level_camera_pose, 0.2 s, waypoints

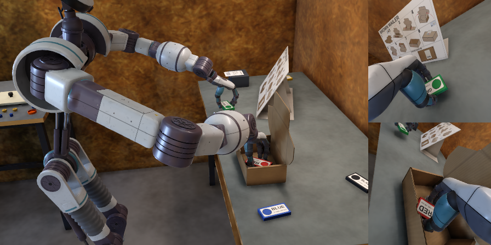R 243 909 1336, 10 99 -6, 60 -1 80, 66, tips 22 14 153, 30 101 154, 5 101 154. L 168 886 1853, 1 100 -1, -96 1 -28, 48, tips 22 -22 153, 30 -90 154, 6 -91 155. Base. Camera 946, -3 47 88, 100 7 0
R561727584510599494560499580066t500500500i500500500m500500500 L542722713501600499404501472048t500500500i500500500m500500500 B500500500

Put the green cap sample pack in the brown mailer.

R561727584510599494560499580067i500500501 L542722714501600499404501473034t500495500i500503499m500502500
